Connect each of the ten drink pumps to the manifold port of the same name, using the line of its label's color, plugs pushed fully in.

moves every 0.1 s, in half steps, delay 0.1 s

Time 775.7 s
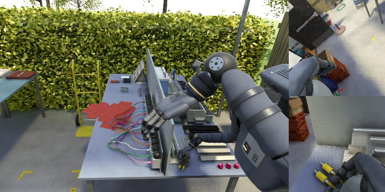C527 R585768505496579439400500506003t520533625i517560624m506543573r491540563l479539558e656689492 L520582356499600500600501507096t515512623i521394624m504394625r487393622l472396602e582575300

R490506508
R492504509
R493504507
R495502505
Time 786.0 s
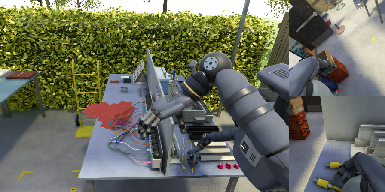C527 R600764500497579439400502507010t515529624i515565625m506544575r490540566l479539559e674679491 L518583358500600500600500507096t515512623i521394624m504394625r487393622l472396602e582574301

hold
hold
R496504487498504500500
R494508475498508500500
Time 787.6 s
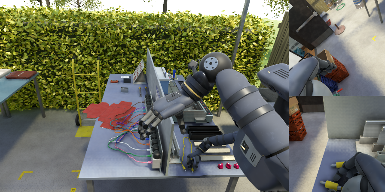C527 R598768494494579439401502513008t515531624i516563625m506544575r490540566l479539559e674681487 L518583357500600500600500507096t515512623i521394624m504394625r487393622l472396602e582574300

Rt499504500i500495500
Rt499504500i500495500
Rt500501499i500498499
Rt501513496i502486495m500500498r500500499l500500499
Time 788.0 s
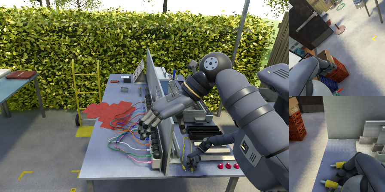C527 R598768494493579439401502513003t515534625i516560626m506544575r490540566l479539559e674681487 L518583357500600500600500507096t515512623i521394624m504394625r487393622l472396602e582574300

Rt502525489i504474488m501500497r500500497l500500497
Rt503533484i506467483
Rt503533484m500500497r500500497l501501497
Rm500500497r500500497l501501498
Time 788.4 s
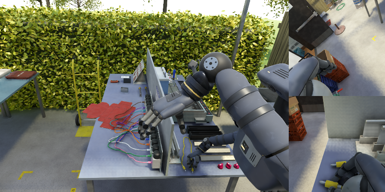C527 R598768494494579439401502513000t516536624i518558625m506544572r490540563l479539557e674681487 L518583357500600500600500507096t515512623i521394624m504394625r487393622l472396602e582574300

Rm500500497l501501498
Ri506468483m500500497r500500497l500500498
hold
R502500502m500500497r500501497l500500498
R502482511502500500500
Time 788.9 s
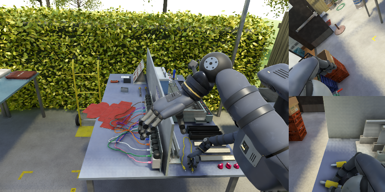C527 R598768494494579438401502513000t516536624i516558625m506544568r490540560l479540554e674681487 L518583357500600500600500507096t515512623i521394624m504394625r487393622l472396602e582574301

R504460523504500503500
R510442536506500503500t504525489i505474488m500500497r500501498l500501498
R516430545506502503500t503517494i503482493
R519424552507502505500t503514495i503485494m500500497
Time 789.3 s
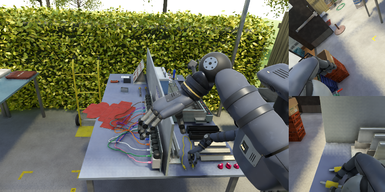C527 R599760499493580441401501513000t515536624i516558625m507544566r490541557l479540552e678676489 L518583358500600500600500507096t515512623i521394624m504394625r487393622l472396602e582574301

R519420556509502506500t503516494i503483493m500501498r499501499l500501499
R518420558510504504500t503520492i504480491r499502499l500501500
R520422560508504503500t503523491i504477490e520484487
R522424561509506506500t503526489i504474488e510512465
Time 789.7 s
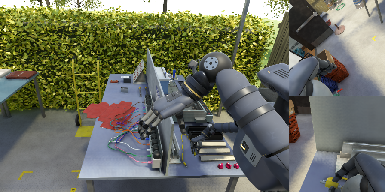C527 R603743512489584447401497515001t515536624i517558625m507545562r490542556l478542550e685667492 L518583358500600500600500507096t515512623i521394624m504394625r487393622l472396602e582574301

R524424561511506506500t504529487i504471485e502520464
R524426563511506504500t505532484i506468483e495524473
R525428563511508504500e494514487
R525428565511510504500e494508497
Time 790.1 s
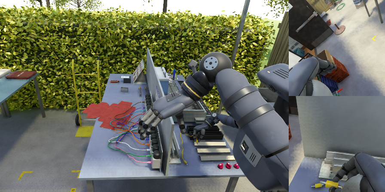C527 R608726526483587454402491519001t515536624i516558625m507545562r490543556l478542551e686670485 L518583357500600500600500507096t515512623i521394624m504394625r487393622l472396602e582574301

R527430566511510504500i506468483e495502505
R533434565511508506500e492504509
R542438560511508506500e494502511
R562452549510506504500t505528487i505471485e505490507
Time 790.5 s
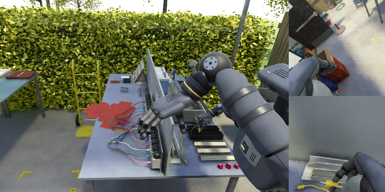C527 R613712539478590463404487525000t515537623i516558625m507545562r490543556l478542551e685671485 L518583358500600500600500507096t515512623i521394624m504394625r487393622l472396602e582574301

R582468541508504499500t505527488i505473486e506492501
R593484528506502499500t505528487i505471485e503498496
R594498518t506531485i506468483e509492495
R585502515502500498500
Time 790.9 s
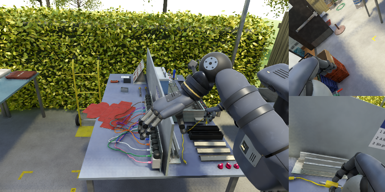C527 R628703550474592470406483528000t515536624i517558625m507545562r490543556l478542551e686670486 L518583358500600500600500507096t515512623i521394624m504394625r487393622l472396602e582574301

R567500512t505528487i505471485
R537498507502500498500t505525489i505474488
Rt504518494i503482493l500500499
Rt504514495i503485494
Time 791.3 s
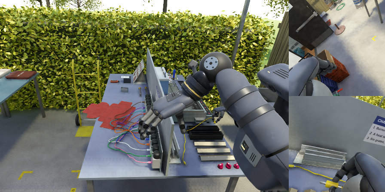C527 R645703553474592472406482528000t515536624i516558625m507545562r490543556l478542551e688667486 L518583358500600500600500507096t515512623i521394624m504394625r487393622l472396602e582574301

hold
R500500500t502514495l500500501
hold
hold
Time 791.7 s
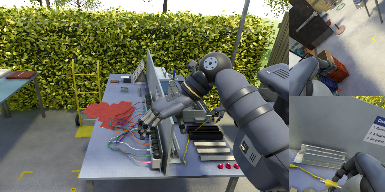C527 R645703553475593472406483528001t517536624i517559625m507545562r490543555l478542550e688667486 L518583358500600500600500507096t515512623i521394624m504394625r487393622l472396602e582574301

hold
hold
R498496500
R487480504504504501500
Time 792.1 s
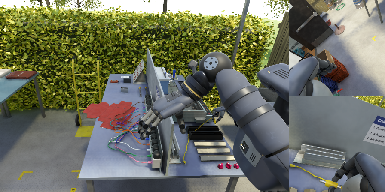C527 R645703553475593472405483528001t517536624i517559625m507545562r490543556l477542551e688667486 L518583358500600500600500507096t515512623i521394624m504394625r487393622l472396602e582574301

R474462510508508501500e492512497
R465442512510512500500e486518498
R462428510512514502500e495510495
R474418498514516502500e496512487
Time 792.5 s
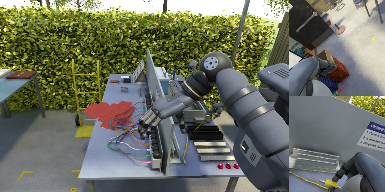C527 R640695556473594478407481532001t517536624i517559625m507545562r490543556l477542551e687669485 L518583358500600500600500507096t515512623i521394624m504394625r487393622l472396602e582574301

R492418486511516504500t502516494i502483493e493520481
R503430480510514504500t502519492i502479491e489520482
R510446479508512503500t503523491i503476489e488520486
R506470489t503526489i504473487e491514492
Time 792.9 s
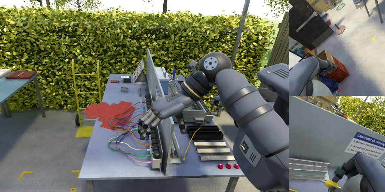C527 R637676553469595491412475541001t517536624i516558625m507545562r490543556l477542551e686672482 L518583357500600500600500507096t515512623i521394624m504394625r487393622l472396602e582574301

Rt503529487i506471485
R500500502500500500500t503531485i507468483
hold
hold
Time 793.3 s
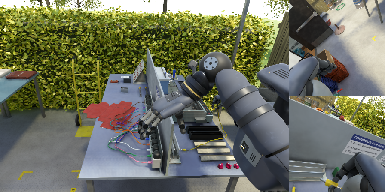C527 R638674553468594493413474543000t517537624i516558625m507545562r490543556l477542551e685674481 L518583358500600500600500507096t515512623i521394624m504394625r487393622l472396602e582574301

hold
hold
hold
hold
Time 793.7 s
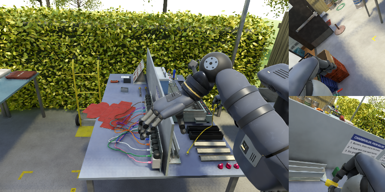C527 R638674553468594493413474543000t518537624i516558625m507545562r490543556l477542551e685674481 L518583357500600500600500507096t515512623i521394624m504394625r487393622l472396602e582574301

hold
hold
hold
hold
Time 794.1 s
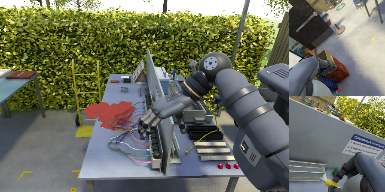C527 R638674553468594493413474543000t518537624i516558625m507545562r490543556l477542551e685674481 L518583358500600500600500507096t515512623i521394624m504394625r487393622l472396602e582574301

hold
Rt502530485i507468482
hold
hold
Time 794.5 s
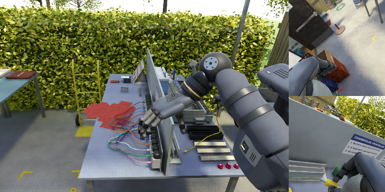C527 R638674553468594493413474543000t517537624i516558625m507545562r490543556l477542551e685674481 L518583358500600500600500507096t515512623i521394624m504394625r487393622l472396602e582574301

hold
hold
hold
hold
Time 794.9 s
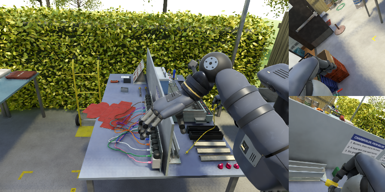C527 R638674553468594493413474543000t517537624i516558625m507545562r490543556l477542551e685674481 L518583358500600500600500507096t515512623i521394624m504394625r487393622l472396602e582574301

Rt501530485
hold
hold
hold
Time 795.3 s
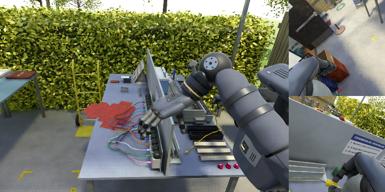C527 R638674553468594493413474543000t517537624i516558625m507545562r490543556l477542551e685674481 L518583358500600500600500507096t515512623i521394624m504394625r487393622l472396602e582574301

hold
hold
hold
hold
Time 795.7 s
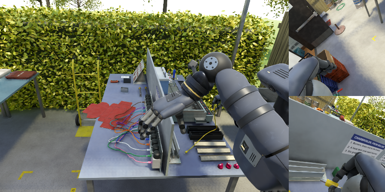C527 R638674553468594493413474543000t517537624i516558625m507545562r490543556l477542551e685674481 L518583358500600500600500507096t515512623i521394624m504394625r487393622l472396602e582574301

hold
hold
hold
hold
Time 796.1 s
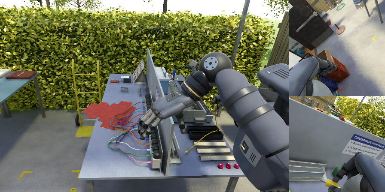C527 R638674553468594493413474543000t517537624i516558625m507545562r490543556l477542551e685674481 L518583358500600500600500507096t515512623i521394624m504394625r487393622l472396602e582574301

hold
hold
hold
hold
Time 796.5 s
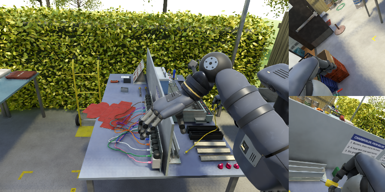C527 R638674553468594493413474543000t517537624i516558625m507545562r490543556l477542551e685674481 L518583358500600500600500507096t515512623i521394624m504394625r487393622l472396602e582574301

hold
hold
Rt501530485i507467481
hold
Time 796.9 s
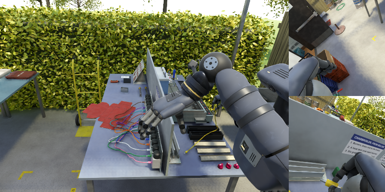C527 R638674553468594493413474543000t517537624i516558625m507545562r490543556l477542551e685674481 L518583358500600500600500507096t515512623i521394624m504394625r487393622l472396602e582574301

hold
hold
hold
hold
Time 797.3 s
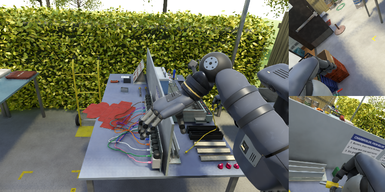C527 R638674553468594493413474543000t513537623i516557625m507545562r490543556l477542551e685674481 L518583358500600500600500507096t515512623i521394624m504394625r487393622l472396602e582574301

hold
Rt507530485i506469483
hold
Rt510531485
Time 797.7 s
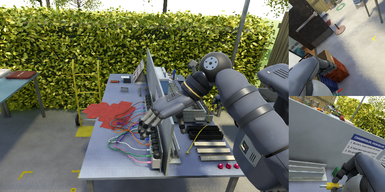C527 R638674553468594493413474543000t510537623i517556624m507545562r490543556l477542551e685674481 L518583358500600500600500507096t515512623i521394624m504394625r487393622l472396602e582574301

hold
hold
hold
hold
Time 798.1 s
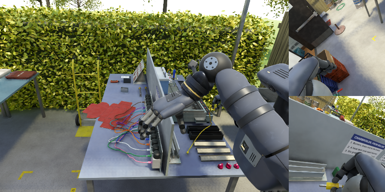C527 R638674553468594493413474543000t511536623i517556624m507545562r490543556l477542551e685674481 L518583358500600500600500507096t515512623i521394624m504394625r487393622l472396602e582574301

hold
hold
Rt510532484i506471484
hold
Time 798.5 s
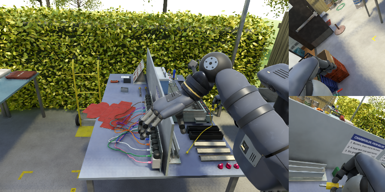C527 R638674553468594493413474543000t512536623i517556624m507545562r490543556l477542551e685674481 L518583358500600500600500507096t515512623i521394624m504394625r487393622l472396602e582574301

hold
hold
hold
hold
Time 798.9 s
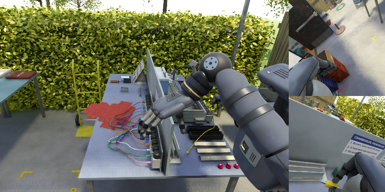C527 R638674553468594493413474543000t516536624i516556624m507545562r490543556l477542551e685674481 L518583358500600500600500507096t515512623i521394624m504394625r487393622l472396602e582574301

hold
hold
hold
hold
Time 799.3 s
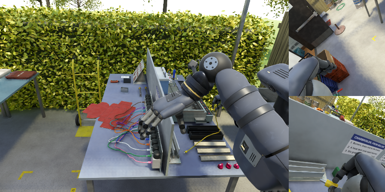C527 R638674553468594493413474543000t517536624i516556624m507545562r490543556l477542551e685674481 L518583358500600500600500507096t515512623i521394624m504394625r487393622l472396602e582574301

hold
hold
hold
hold
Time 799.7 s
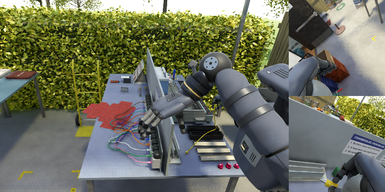C527 R638674553468594493413474543000t517536624i516556624m507545562r490543556l477542551e685674481 L518583358500600500600500507096t515512623i521394624m504394625r487393622l472396602e582574301

hold
hold
hold
hold
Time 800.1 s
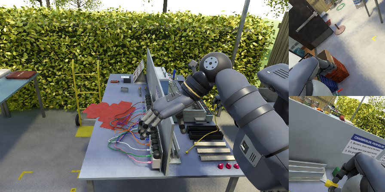C527 R638674553468594493413474543000t517536624i516556624m507545562r490543556l477542551e685674481 L518583358500600500600500507096t515512623i521394624m504394625r487393622l472396602e582574301

hold
hold
hold
hold
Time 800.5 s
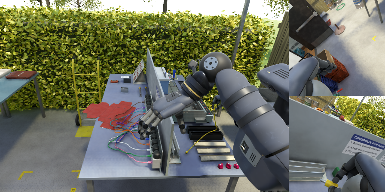C527 R638674553468594493413474543000t517536624i516556624m507545562r490543556l477542551e685674481 L518583358500600500600500507096t515512623i521394624m504394625r487393622l472396602e582574301

hold
hold
hold
hold
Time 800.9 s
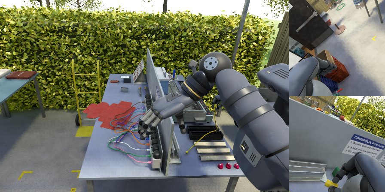C527 R638674553468594493413474543000t517536624i516556624m507545562r490543556l477542551e685674481 L518583358500600500600500507096t515512623i521394624m504394625r487393622l472396602e582574301

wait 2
Rt503532484i506471485
Re489510504
Re476520510
Re469524513
R505512495498498500500e475522504
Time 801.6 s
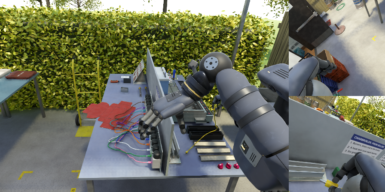C527 R638674553468594493413474543000t516536624i516557625m507545562r490543556l477542551e682676482 L518583358500600500600500507096t515512623i521394624m504394625r487393622l472396602e582574301

R513536482496492497500e488516488
R523556472492488497500
R529564464490488496500
R531570463490486496500t504529486i506473486
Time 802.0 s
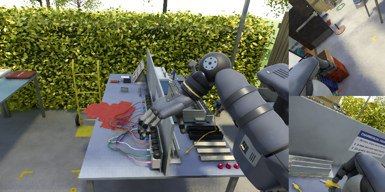C527 R642683548470595487411477538000t516536624i516557625m507545562r490543556l477542551e679680480 L518583358500600500600500507096t515512623i521394624m504394625r487393622l472396602e582574301

R531572463492486497500t503522491i504480491l501500499e497512471
R527572462492486497500t502514495i502487495e486518473
R521572461490488496500l501500500e489516472
R514572456490490496500t502518493i503483493
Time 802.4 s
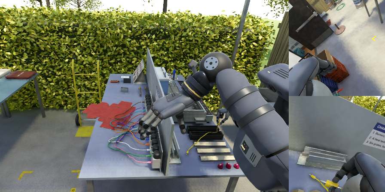C527 R648699539474594478406481530001t516536624i516557625m507545562r490543555l478542550e678683473 L518583358500600500600500507096t515512623i521394624m504394625r487393622l472396602e582574301

R505570450490492496500t502515495i502486495
R497568447490496496500e485518457
R495566446490496496500e460532461
R493566448493496495500e438542469
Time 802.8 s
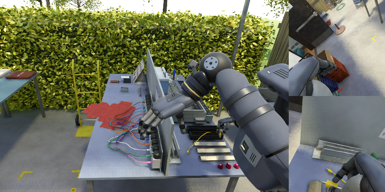C527 R649715527478593469405486527001t516536624i516558625m507545562r490543555l478542550e676686464 L518583357500600500600500507096t515512623i521394624m504394625r487393622l472396602e582574301

R491566450493496495500t502518493i503482493e430542472
R486566451490498496500t503522491i504479491e430536472
R480564452490500496500t503525489i505476489e436528469
R473560455493502495500t503528487i505473487e441524467
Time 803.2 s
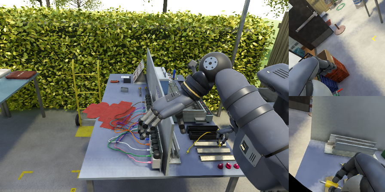C527 R647730516481591463404490526000t516536624i516557625m507545562r490543555l478542550e661695457 L518583358500600500600500507096t515512623i521394624m504394625r487393622l472396602e582574301

R469558458495504495500t504530485i506471484e438522469
R464556461496504497500t504529486i506472485e434518472
R462556463496504497500t503521492i504479491e431514476
R459554465494506497500t502513495i502487495e428512479
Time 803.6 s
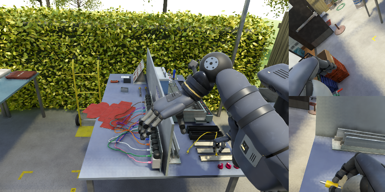C527 R640743506482590460404494529000t516537624i516557625m507545562r490543555l478542550e647700450 L518583357500600500600500507096t515512623i521394624m504394625r487393622l472396602e582574301

R457552468494506497500t502516494i503485494e428508483
R454546474496504497500t503519492i504481492e427506489
R451540479496504497500t503522491i504478490e424502493
R448536483497506495500t503525489i503474488e423500497
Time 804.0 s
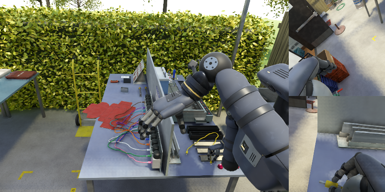C527 R630754499482589458406497533000t516537623i519558625m507545562r490543555l478542550e631702446 L518583358500600500600500507096t515512623i521394624m504394625r487393622l472396602e582574301

R446534484499506496500t504528487i502472485e423496499
R450534485498506498500t506531485i504469483e431492502
R457532488t506531484e442492504
R467530492500502498500t505526489i504476489e456494509
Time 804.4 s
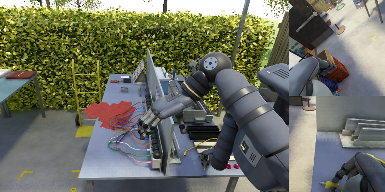C527 R618762495482588457407499537000t515537624i516557625m507545562r490543555l478542551e615701446 L518583358500600500600500507096t515512623i521394624m504394625r487393622l472396602e582574301

R479528494t504518493i503483493m500500499e465494512
R489522496t504514495i502486495e478496512
Rm500499500
Rm500500501
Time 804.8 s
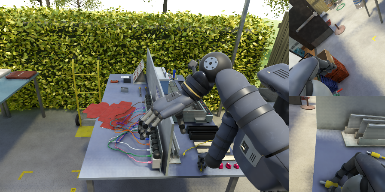C527 R614767494482589457407500538000t516537624i517557625m507545562r490543555l478542551e607700448 L518583358500600500600500507096t515512623i521394624m504394625r487393622l472396602e582574301

R500500500
hold
Rt500507498i501492498
Rt499500500i500499500
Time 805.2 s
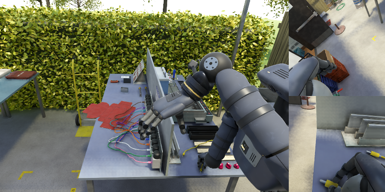C527 R614767494482589457407500538000t517537624i516558625m507545562r490543555l478542551e607700448 L518583357500600500600500507096t515512623i521394624m504394625r487393622l472396602e582574301

Rt500499500i500501500
Rt501497500i500503500
Rt501497500i500504500
Rt499495500i499506500m500500502r500499502l500499501
